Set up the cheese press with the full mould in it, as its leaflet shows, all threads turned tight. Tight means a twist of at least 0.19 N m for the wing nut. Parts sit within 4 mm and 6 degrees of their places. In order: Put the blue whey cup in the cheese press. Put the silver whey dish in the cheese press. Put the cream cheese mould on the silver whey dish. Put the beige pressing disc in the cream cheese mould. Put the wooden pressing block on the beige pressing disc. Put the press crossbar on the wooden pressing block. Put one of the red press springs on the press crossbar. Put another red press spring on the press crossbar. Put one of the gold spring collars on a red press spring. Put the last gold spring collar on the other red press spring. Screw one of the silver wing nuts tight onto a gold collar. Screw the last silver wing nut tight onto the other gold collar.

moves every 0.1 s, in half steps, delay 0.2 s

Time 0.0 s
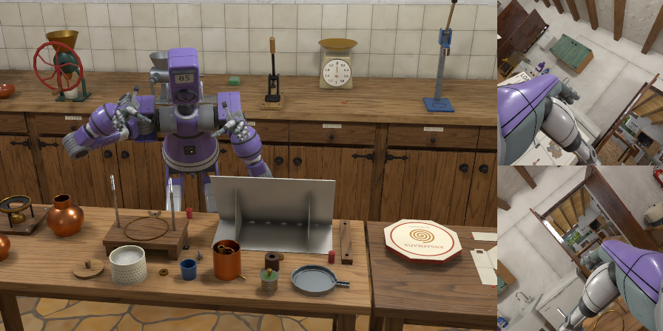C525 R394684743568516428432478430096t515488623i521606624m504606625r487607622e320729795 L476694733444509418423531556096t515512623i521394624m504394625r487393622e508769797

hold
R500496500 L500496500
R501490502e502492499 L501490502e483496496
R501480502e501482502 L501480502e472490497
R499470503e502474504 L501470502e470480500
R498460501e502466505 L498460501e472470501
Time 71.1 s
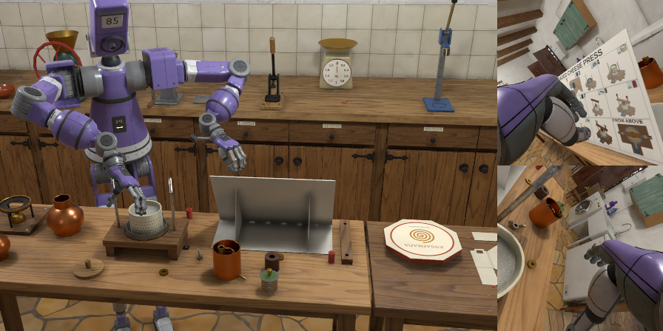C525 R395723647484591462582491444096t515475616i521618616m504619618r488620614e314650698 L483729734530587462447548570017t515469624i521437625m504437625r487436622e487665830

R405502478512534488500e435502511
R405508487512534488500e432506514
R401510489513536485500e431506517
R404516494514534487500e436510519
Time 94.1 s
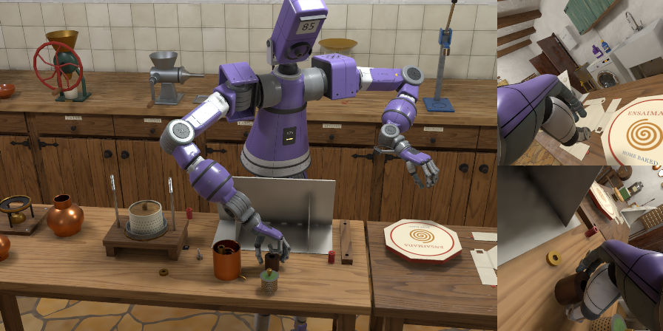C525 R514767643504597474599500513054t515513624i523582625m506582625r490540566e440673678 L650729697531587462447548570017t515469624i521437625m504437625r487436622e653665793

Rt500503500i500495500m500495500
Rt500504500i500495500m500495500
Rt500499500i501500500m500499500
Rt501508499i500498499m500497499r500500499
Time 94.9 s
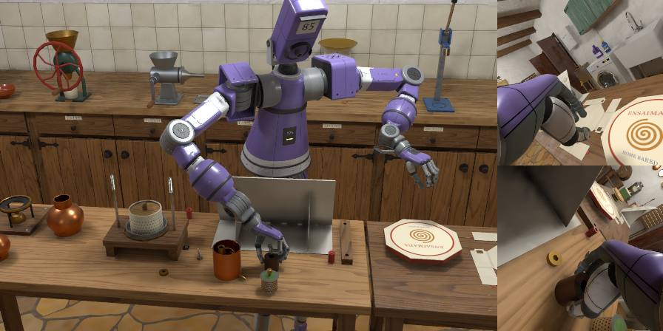C525 R514767643504597474599500513042t515518624i524575625m506575625r490541565e440673678 L650729697531587462447548570017t515469624i521437625m504437625r487436622e653665793

R499450498
R500448500r500500497
R500466500i499490498m499489497r500501497
hold
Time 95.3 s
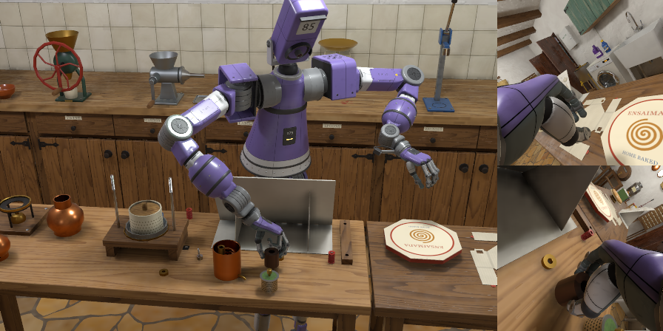C525 R514761643504596474599500513041t515519624i524573625m507574625r490541561e438668678 L650729697531587462447548570017t515469624i521437625m504437625r487436622e653665793

Rt502522495r500501497
hold
R500496500
R500478500m500490497r500501499
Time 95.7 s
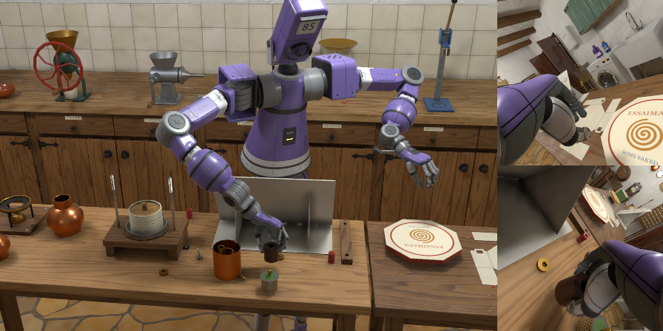C525 R514757643504597474599500513041t515519624i524573625m506574625r490542557e437666679 L650729697531587462447548570017t515469624i521437625m504437625r487436622e653665793

R497458499500504500500
R488444497500516500500
R475436493502528499500e464478533
R466434491502534499500e456484545
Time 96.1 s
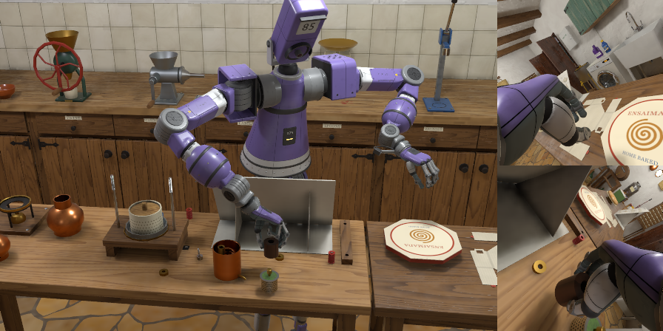C525 R513751643503597474599500511041t515519624i524573625m506574625r490543556e435664680 L650729697531587462447548570017t515469624i521437625m504437625r487436622e653665793

R459432487501538502500
R457434486500540500500
R454438485500540500500
R448440486502540499500
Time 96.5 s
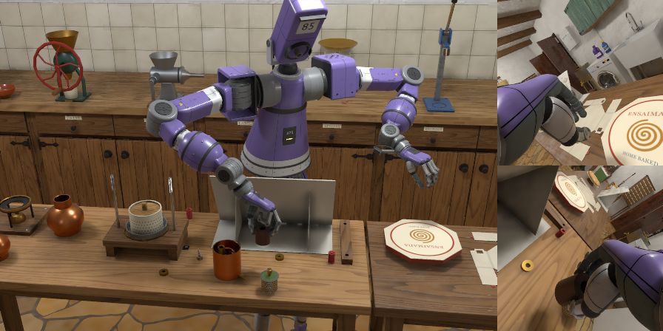C525 R506737641496597474599500486041t515519624i524573625m506574625r490543556e427660688 L650729697531587462447549569017t515469624i521437625m504437625r487436622e653665793

R446442486502538499500
R441450489500538500500
R437454490501538502500
R431460493501538502500
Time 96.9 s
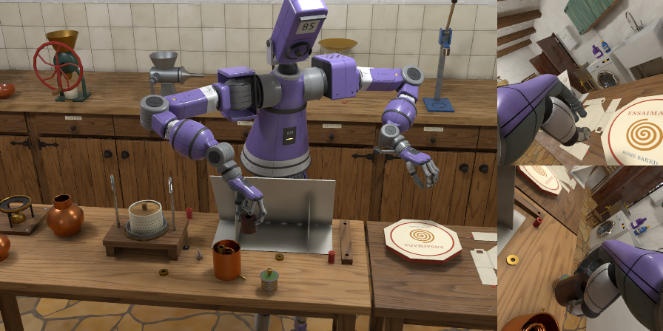C525 R495725638490597477591499459041t515519624i524573625m506574625r490543556e420659699 L650729697531587462447548570017t515469624i521437625m504437625r487436622e653665793

R428466494500540500500
R426474495500540500500
R424478496500538500500e483514547
R421484499500538500500e484518548
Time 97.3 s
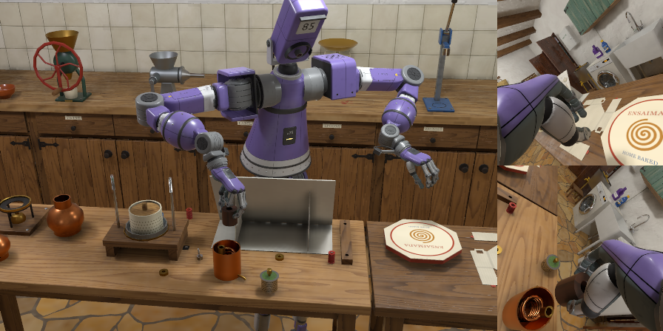C525 R480717637484597481576499435041t515519624i524573625m506574625r490543556e415660709 L650729697531587462447548570017t515469624i521437625m504437625r487436622e653665793

R420488502500538500500e490518546
R420490502500540500500
R420498502503540501500
R419498505501540502500
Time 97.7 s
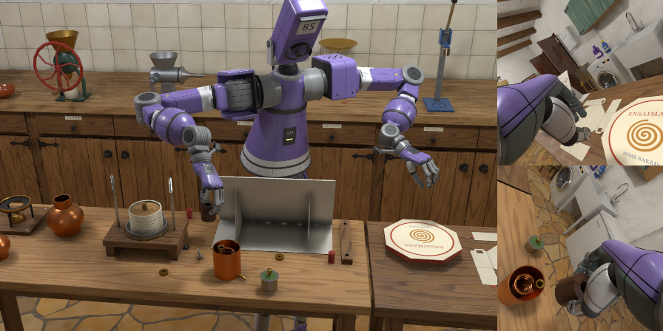C525 R464714637480597486555499417041t515519624i524573625m506574625r490543556e412663720 L650729697531587462447549569017t515469624i521437625m504437625r487436622e653665793

R421500508501538502500
R421500513500538500500e496512537
R422500517500538500500e498516536
R423500523500538500500
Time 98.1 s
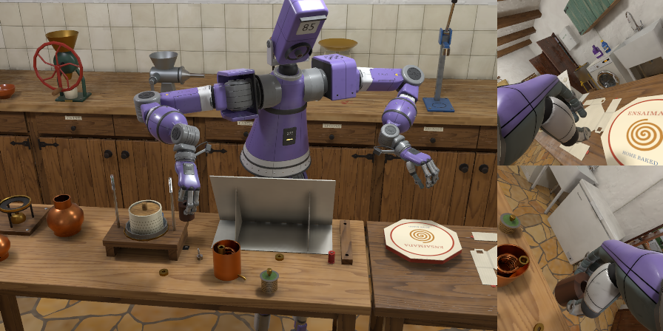C525 R447714639477597493529500404041t515519624i524573625m506574625r490543556e410664727 L650729697531587462447548570017t515469624i521437625m504437625r487436622e653665793

R427502528501538502500
R427498534500540500500
R433500540500540500500
R439500551501538502500e503514547
